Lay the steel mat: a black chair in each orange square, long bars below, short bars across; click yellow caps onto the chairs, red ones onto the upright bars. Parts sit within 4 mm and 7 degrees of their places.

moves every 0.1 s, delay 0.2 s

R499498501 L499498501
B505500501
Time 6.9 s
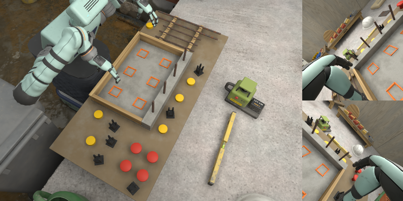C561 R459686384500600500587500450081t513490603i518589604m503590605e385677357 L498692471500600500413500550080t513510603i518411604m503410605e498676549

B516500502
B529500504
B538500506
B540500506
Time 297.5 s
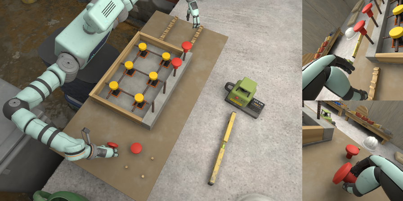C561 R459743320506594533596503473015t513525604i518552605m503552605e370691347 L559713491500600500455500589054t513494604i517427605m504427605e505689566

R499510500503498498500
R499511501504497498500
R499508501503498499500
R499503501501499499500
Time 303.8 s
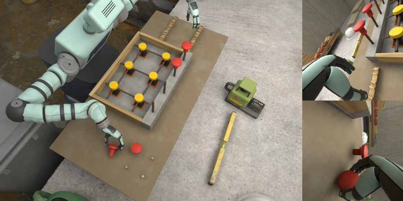C561 R461745325483581444596501473044t512511605i518567605m503568605e373691346 L560713491500600500455500589054t513494604i517427605m504427605e506689566

R503471510506497498500
R506470517510495497500
R509472524513493497500
R511476529515492497500
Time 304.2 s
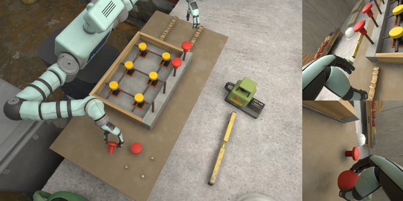C561 R462735329487585449597501476044t512511605i518567605m503568605e371689347 L559712491500600500455500589054t513494604i517427605m504427605e505689566

R512480530516493497500
R513483529517493497500
R513485528517492498500
R513486527516492499500
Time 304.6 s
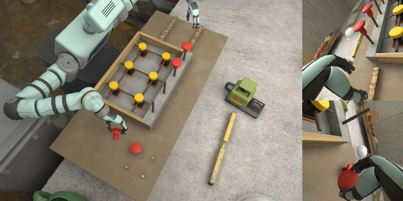C561 R467726342495595469599501487044t512511605i518567605m503568605e374689346 L560713491500600500455500589054t513494604i517427605m504427605e505689566

R514487526516492499500
R515487525517492499500
R516486523517493500500e523503493
R518486522516493500500
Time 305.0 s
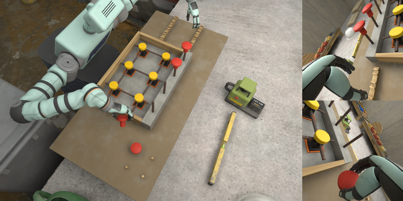C561 R474720354499600493600501500044t512511605i518567605m503568605e381692343 L560713491500600500455500589054t513494604i517427605m504427605e505689566

R520486521516492500500
R523487520516492501500
R525486519516493502500
R527485519516493502500
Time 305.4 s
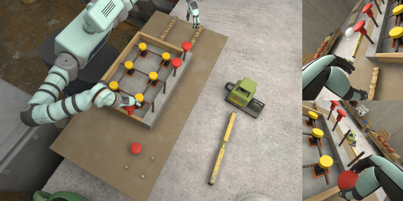C561 R483714365497598518599501512044t512511605i518567605m503568605e394693340 L559713491500600500455500589054t513494604i517427605m504427605e505689566

R529484521516493502500
R532482522516493503500
R536481524514493503500
R538481526511495502500
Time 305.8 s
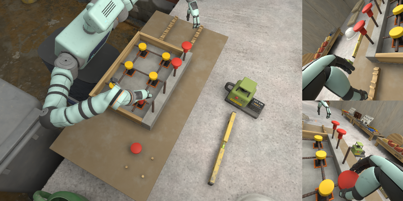C561 R496708375489590541597501524044t512511605i518567605m503568605e413696340 L560713491500600500455500589054t513494604i517427605m504427605e505689566

R536482525506498501500t503521496
R532484523
R526487519
R521491515
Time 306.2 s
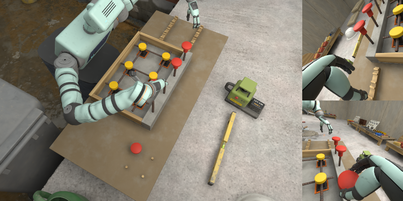C561 R512700386483583552595501530044t513511605i518567605m503568605e433694348 L560713491500600500455500589054t513494604i517427605m504427605e505689566

R514496509
R507499505e509498506
R502499502
hold
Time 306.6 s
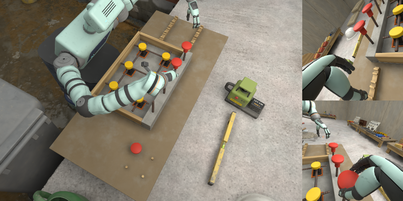C561 R521698392483584552595501530044t514511605i518567605m503568605e440692352 L560713491500600500455500589054t513494604i517427605m504427605e505689566

hold
hold
hold
hold
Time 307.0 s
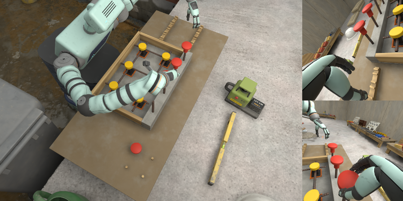C561 R521698392484584552595500530044t514511605i518567605m503568605e440692352 L560713491500600500455500589054t513494604i517427605m504427605e505689566

R498499499t500521496m501492499
R498499498
hold
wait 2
R498499501500500501500
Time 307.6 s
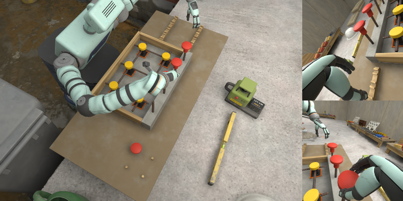C561 R521698391484584552596500530044t513511605i518567605m503568605e440692352 L560713491500600500455500589054t513494604i517427605m504427605e505689566

R497499501501500502500
R497501501501500502500
R498503500
R499504500
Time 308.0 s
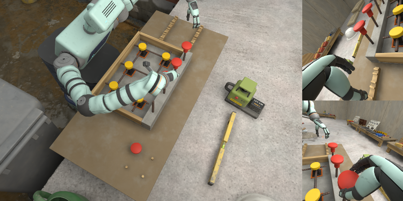C561 R521698392482583553595502530044t513511605i518567605m503568605e440692352 L560713491500600500455500589054t513494604i517427605m504427605e505689566

R498504500
R498504500
R498504500
R499504500
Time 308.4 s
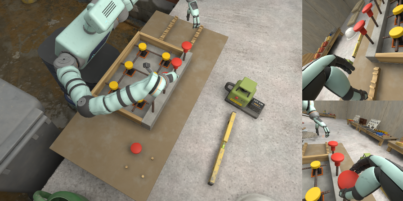C561 R521701392481583553595502530044t513511605i518567605m503568605e440694351 L560713491500600500455500589054t513494604i517427605m504427605e505689566

R499504500
R498504500
R498504500
R499504500
